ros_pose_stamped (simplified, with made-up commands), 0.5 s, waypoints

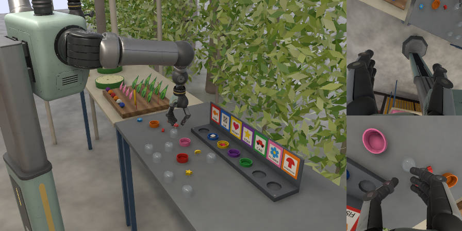R 579 -109 73, -3 4 -100, -47 88 5, 26, tips 0 -22 145, 23 21 147, 0 21 147, -23 21 147. L 299 262 460, -1 -1 -100, 1 -100 1, 126, tips 0 76 145, 23 -74 147, 0 -74 147, -23 -74 147. Base. Camera -397 -1148 780, 61 67 -43, 73 -68 -2
right_pose: {position: {x: 0.5792, y: -0.1092, z: 0.0730}, orientation: {x: 0.242, y: -0.970, z: -0.021, w: 0.012}}
right_gripper: {position: 0.0257}
right_thumb: {thumb_x: 0.0000, thumb_y: -0.0222, thumb_z: 0.1449}
right_index: {index_x: 0.0230, index_y: 0.0213, index_z: 0.1470}
right_middle: {middle_x: 0.0000, middle_y: 0.0212, middle_z: 0.1467}
right_ring: {ring_x: -0.0230, ring_y: 0.0209, ring_z: 0.1465}
left_pose: {position: {x: 0.2994, y: 0.2620, z: 0.4598}, orientation: {x: 1.000, y: 0.005, z: -0.004, w: 0.005}}
left_gripper: {position: 0.1261}
left_thumb: {thumb_x: 0.0000, thumb_y: 0.0757, thumb_z: 0.1449}
left_index: {index_x: 0.0230, index_y: -0.0740, index_z: 0.1466}
left_middle: {middle_x: 0.0000, middle_y: -0.0740, middle_z: 0.1466}
left_ring: {ring_x: -0.0230, ring_y: -0.0740, ring_z: 0.1466}
base: {forward: 0.0000, left: 0.0000, turn_left: 0.000}

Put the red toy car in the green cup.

right_pose: {position: {x: 0.5464, y: -0.0307, z: 0.0581}, orientation: {x: 0.376, y: -0.926, z: -0.024, w: 0.016}}
right_gripper: {position: 0.0260}
right_thumb: {thumb_x: 0.0000, thumb_y: -0.0232, thumb_z: 0.1449}
right_index: {index_x: 0.0230, index_y: 0.0211, index_z: 0.1470}
right_middle: {middle_x: 0.0000, middle_y: 0.0214, middle_z: 0.1466}
right_ring: {ring_x: -0.0230, ring_y: 0.0213, ring_z: 0.1464}
left_pose: {position: {x: 0.2995, y: 0.2626, z: 0.4597}, orientation: {x: 1.000, y: 0.005, z: -0.003, w: 0.005}}
base: {forward: -0.0001, left: 0.0002, turn_left: 0.000}
